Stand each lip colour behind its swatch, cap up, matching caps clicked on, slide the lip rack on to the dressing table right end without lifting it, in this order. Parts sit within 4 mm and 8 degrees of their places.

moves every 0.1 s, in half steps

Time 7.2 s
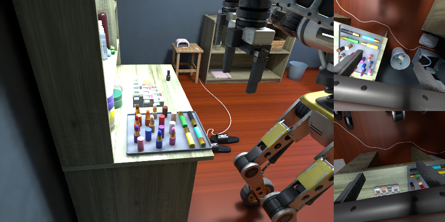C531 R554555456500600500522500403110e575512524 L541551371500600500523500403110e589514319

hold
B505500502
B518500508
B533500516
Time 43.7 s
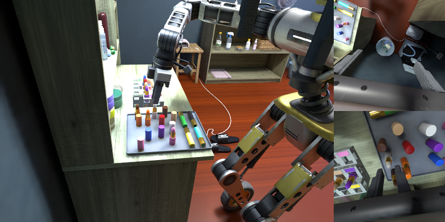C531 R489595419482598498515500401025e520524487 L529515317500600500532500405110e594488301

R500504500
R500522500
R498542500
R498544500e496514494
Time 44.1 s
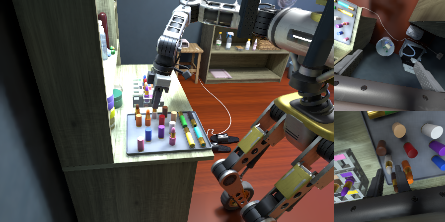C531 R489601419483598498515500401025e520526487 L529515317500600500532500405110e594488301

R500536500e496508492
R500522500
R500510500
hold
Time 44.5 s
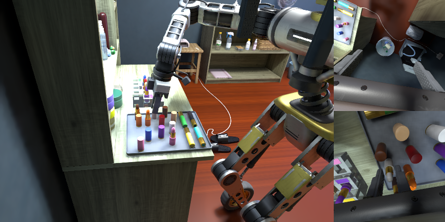C531 R489605419482598497515500401025e520528486 L529515317500600500532500405110e594488301

hold
R500500500500498498485
hold
R500500500500500500500
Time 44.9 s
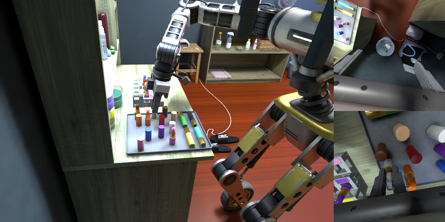C531 R489605419483599497515500401015e520528486 L529515317500600500532500405110e594488301

hold
hold
hold
R500478500
R500452502
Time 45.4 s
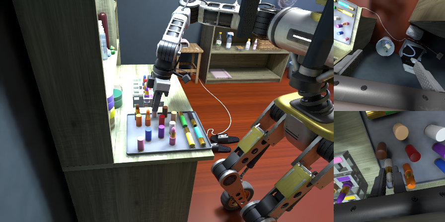C531 R489602419483598497515500401015e520527486 L529515317500600500532500405110e594488301

R500430504
R499424514
R498440544
R496466576
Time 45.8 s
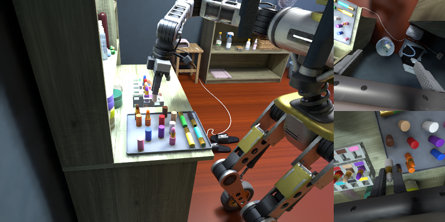C531 R489588426483598497515500401015e523521492 L529515316500600500532500405110e594488301

R496486592
R495496596
R493500598
R493500598
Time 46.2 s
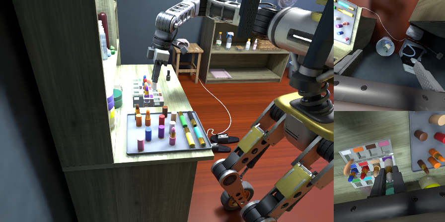C531 R488587447483598497515500401015e533523508 L529515317500600500532500405110e594488301

R495500598
R495502596
R496508594
R496516586
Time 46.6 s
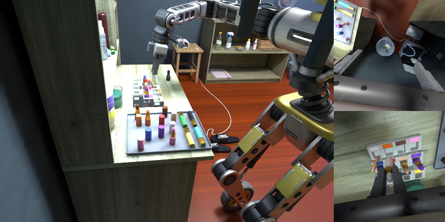C531 R487588468483598497515500401015e546527520 L529515317500600500532500405110e594488301

R497532558
R499546530
R497544512
R498534504
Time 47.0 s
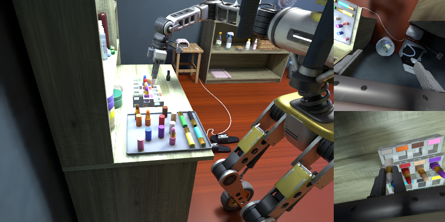C531 R486597475483599497515500401015e549529522 L529515317500600500532500405110e594488301

R500518498
hold
R500500500
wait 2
R502504500
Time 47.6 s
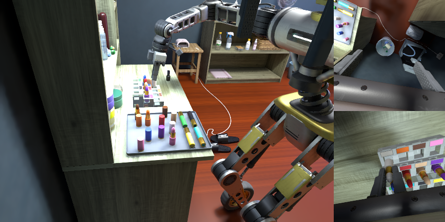C531 R486598474483599497515500401015e549530522 L529515317500600500532500405110e594488301

R502510500
R500512500e496494498 Le502500500
R500510500
R500508500
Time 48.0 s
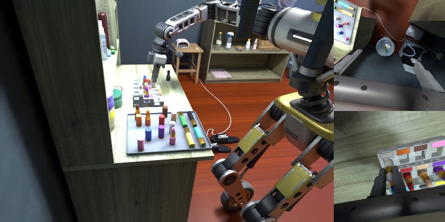C531 R486600474483599497515500401015e549529522 L529515317500600500532500405110e594488301

R500512500
R500512500
R500510500
R500510500
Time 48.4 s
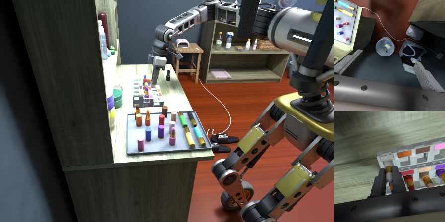C531 R486603475483599497515500401015e548529522 L529515317500600500532500405110e594488301

R500512500
R500510500
hold
hold
R500500500500500500510
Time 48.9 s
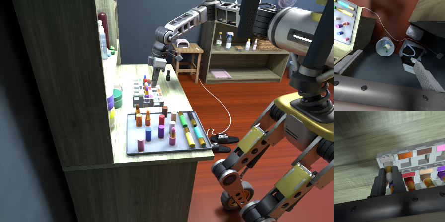C531 R486604475483599497515500401015e548530521 L529515317500600500532500405110e594488301

hold
hold
hold
R500486500
R500462500
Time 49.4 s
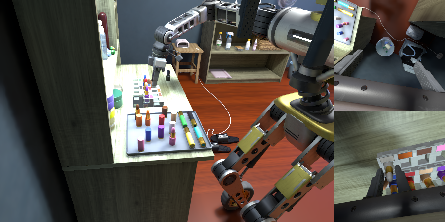C531 R486603475483599497515500401025e548530521 L529515317500600500532500405110e594488301

R500436496
R500416490
R500422466
R497452430
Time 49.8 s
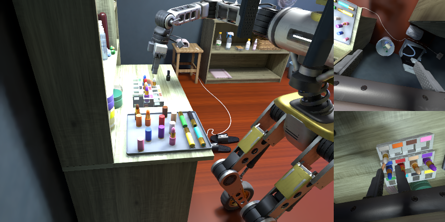C531 R486587471483598497515500401025e549527522 L529515317500600500532500405110e594488301

R495480404e440474453
R495494394
R495498392
R495502392
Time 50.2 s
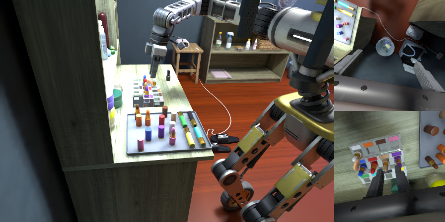C531 R485585449483599498515500401025e535522509 L529515317500600500532500405110e594488301

R495502392
R497500392
R495498392e452488412
R495500392e458488408
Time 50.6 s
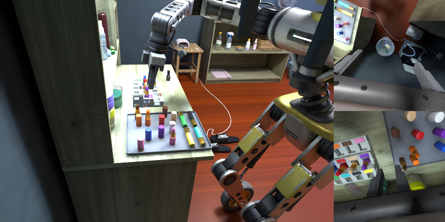C531 R484585425483599498515500401025e523520491 L529515317500600500532500405110e594488301

R496512406e468498416
R497534428
R498546456
R499544482
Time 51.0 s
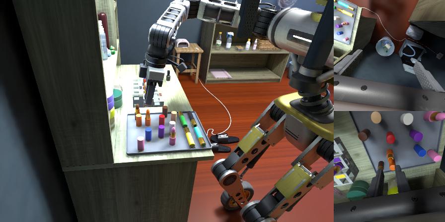C531 R484591408483599498515501401025e517522476 L529515317500600500532500405110e594488301

R500530496
hold
R500502500
hold
hold
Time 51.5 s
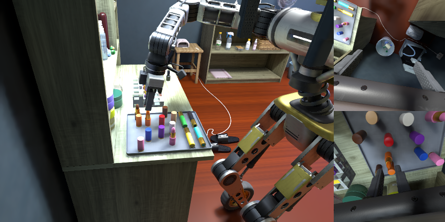C531 R484595408483599498515500401025e517524475 L529515317500600500532500405110e594488301

R500522500
R500544500
R500546500
R500536500
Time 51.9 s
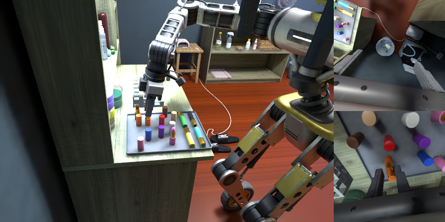C531 R484602408483599497515500401025e516527474 L529515317500600500532500405110e594488301

R500522500
R500510500
hold
hold
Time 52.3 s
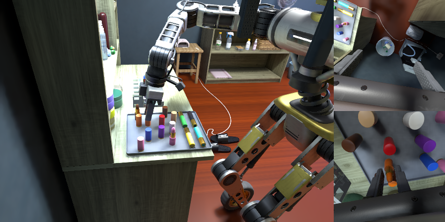C531 R484605408483599497515500401025e516529474 L529515317500600500532500405110e594488301

R500500500500500500485
hold
hold
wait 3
R500478504
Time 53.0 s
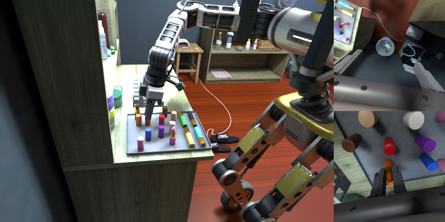C531 R484605408483599498515500401015e516529474 L529515317500600500532500405110e594488301

R501454512
R502442536
R503442562
R506446578
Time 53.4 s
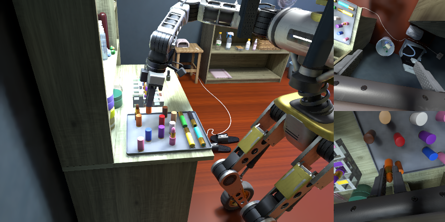C531 R484594415483598497515500401015e519524483 L529515317500600500532500405110e594488301

R508452584e534476576
R506454588
R506456588
R508456590
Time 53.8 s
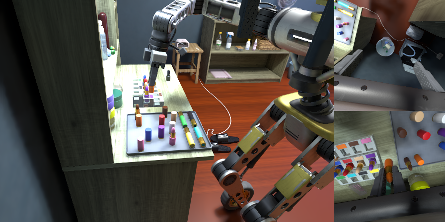C531 R486583435483598497515500401015e528520500 L529515317500600500532500405110e594488301

R508456588
R506456588
R506458588
R506474584
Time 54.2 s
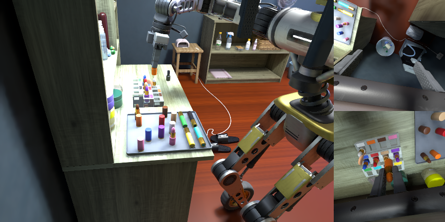C531 R487573454483598497515500401015e540521514 L529515317500600500532500405110e594488301

R505496574
R502528548
R501556518
R500568502
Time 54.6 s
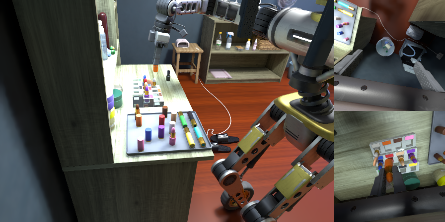C531 R488578465483599497515500401015e546525520 L529515317500600500532500405110e594488301

R500566500e500504500
R500566500
R500562498
R500552500
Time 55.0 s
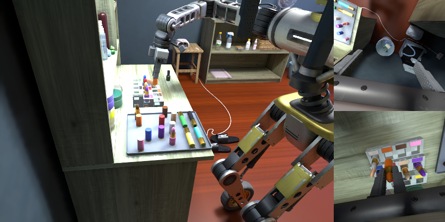C531 R488593465483599497515500401015e545527519 L529515317500600500532500405110e594488301

R500536500
R500518500
R500506500
hold
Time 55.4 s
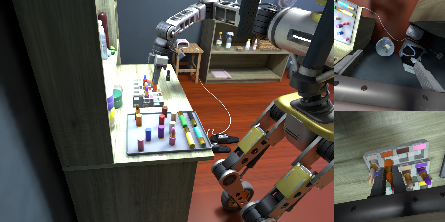C531 R488598465483599497515500401015e544528519 L529515317500600500532500405110e594488301

hold
hold
R500504500
R500508500
R500512500
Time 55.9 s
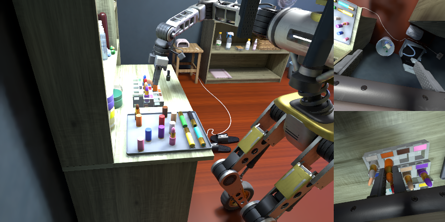C531 R488599465483599497515500401015e544528519 L529515317500600500532500405110e594488301

R500512500
R500512500
R500510500
R500510500
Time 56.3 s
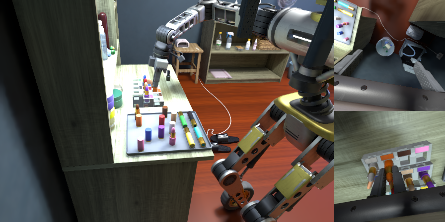C531 R488602465483599497515500401015e544528518 L529515317500600500532500405110e594488301

R500510500
R500512500
R500512500
R500508500
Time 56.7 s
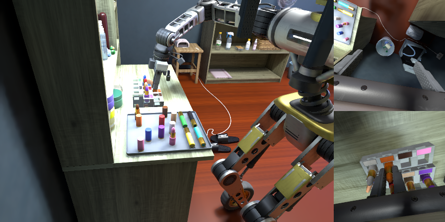C531 R488604465483599497515500401015e543529518 L529515317500600500532500405110e594488301

hold
hold
R500500500500500500510
hold
hold
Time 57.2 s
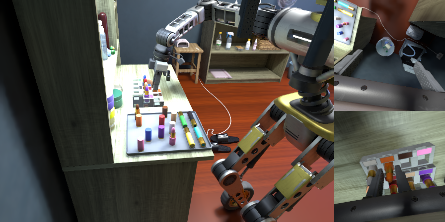C531 R488605465483599498515500401025e543529518 L529515317500600500532500405110e594488301

hold
R500492500
R500470500
R500444498
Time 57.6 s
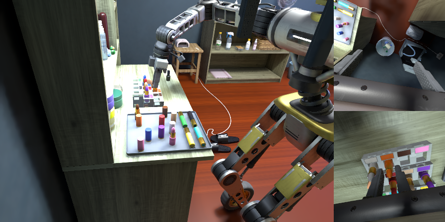C531 R488600465483599497515500401025e544529518 L529515317500600500532500405110e594488301

R498420496
R495416482
R484438449
R476464417e441470445
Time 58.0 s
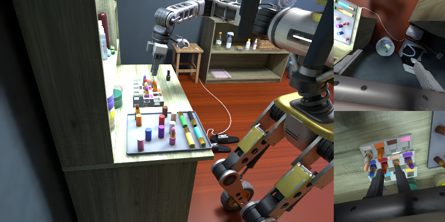C531 R486585457483598497515500401025e542525516 L529515317500600500532500405110e594488301

R471486401e431470429
R469496396
R471502399
R471502397
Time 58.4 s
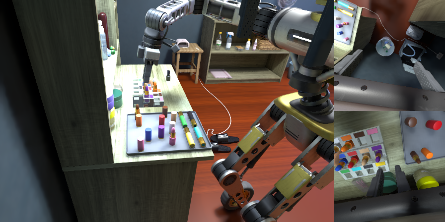C531 R479584435483599498515500401025e527520499 L529515317500600500532500405110e594488301

R471502397
R472510407
R481532433
R488548459
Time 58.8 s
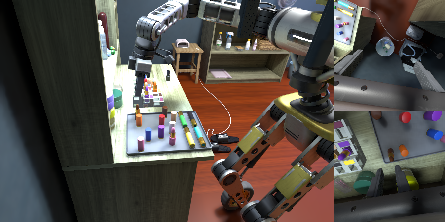C531 R474589417483599498515500401025e519521481 L529515317500600500532500405110e594488301

R495548484
R498536498
R500518502
hold
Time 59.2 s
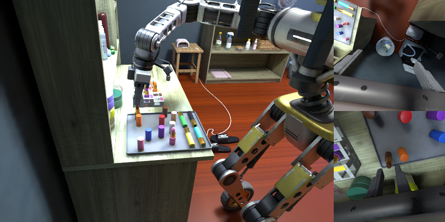C531 R474595416483599498515500401025e517525478 L529515317500600500532500405110e594488301

hold
hold
R500520500
R502542500e498514496
R502546500e498516496
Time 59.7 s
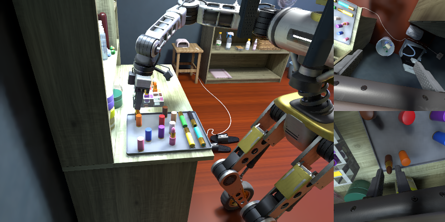C531 R474601416483599498515500401025e517527478 L529515317500600500532500405110e594488301

R500536500e498512494
R500522500
R500510500
R500502500
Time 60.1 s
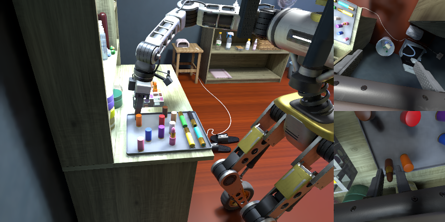C531 R474605416483598497515500401025e517529477 L529515317500600500532500405110e594488301

hold
R500500500500500500485
hold
R500500500
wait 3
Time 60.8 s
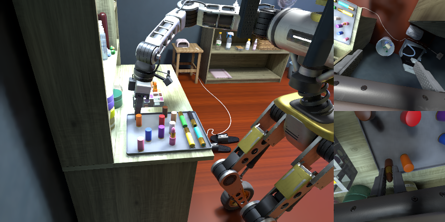C531 R474605416483598497515500401015e517529477 L529515317500600500532500405110e594488301

R500476502
R504450506
R511430525
R518426547
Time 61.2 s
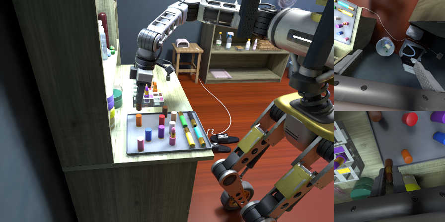C531 R475593420483598497515500401015e518524481 L529515317500600500532500405110e594488301

R525428565
R530436578
R530440582
R530440580
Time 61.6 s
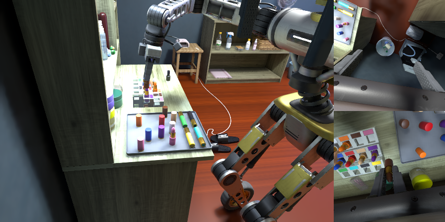C531 R482579436482598497515500401015e527519498 L529515317500600500532500405110e594488301

R532440580
R530446580
R527470573
R523500561
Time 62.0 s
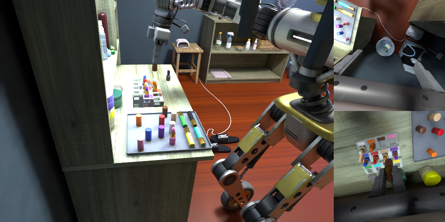C531 R488570453483598497515500401015e538519512 L529515317500600500532500405110e594488301

R514536535e525512525
R505560512
R500570500
R498572500
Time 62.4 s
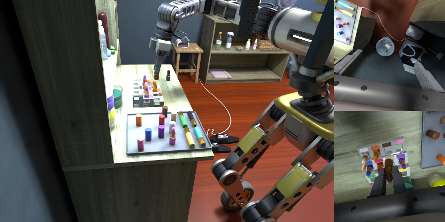C531 R489583456483599498515500401015e541523515 L529515317500600500532500405110e594488301

R498570500
R500566500
R500554500
R500538500
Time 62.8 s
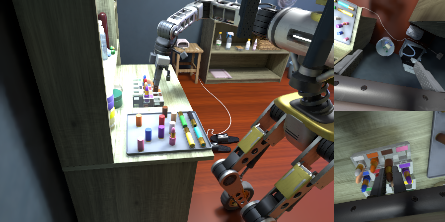C531 R489595456483599498515500401015e540526515 L529515317500600500532500405110e594488301

R500520500
hold
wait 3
R500500500
R500504500
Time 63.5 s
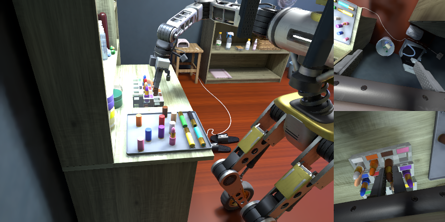C531 R489598456483599497515500401015e539527514 L529515317500600500532500405110e594488301

R500510500
R500512500
R500512500
R500512500
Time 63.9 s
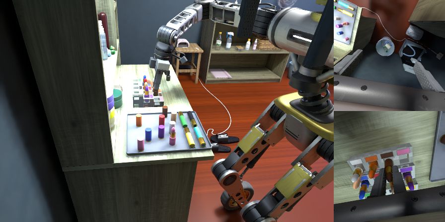C531 R489600456483599497515500401015e539528514 L529515317500600500532500405110e594488301

R500510500
R500510500
R500512500
R500512500
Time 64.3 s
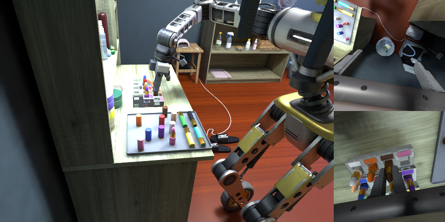C531 R489603456483599497515500401015e539528514 L529515317500600500532500405110e594488301

R500510500
R500508500
hold
hold
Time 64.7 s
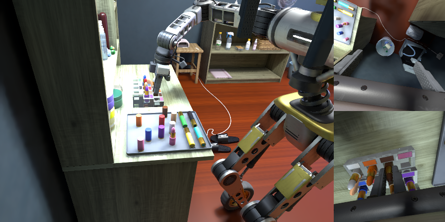C531 R489604456483599497515500401015e538529513 L529515317500600500532500405110e594488301

hold
R500500500500500500510
hold
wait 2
R500488500e504490504
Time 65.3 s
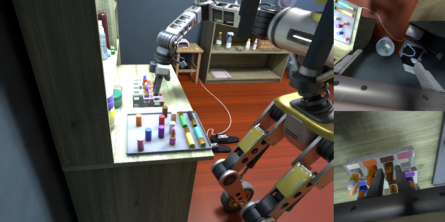C531 R489604456483599497515500401025e538529513 L529515317500600500532500405110e594488301

R500466500e506484504
R502442496
R502424490
R507430468
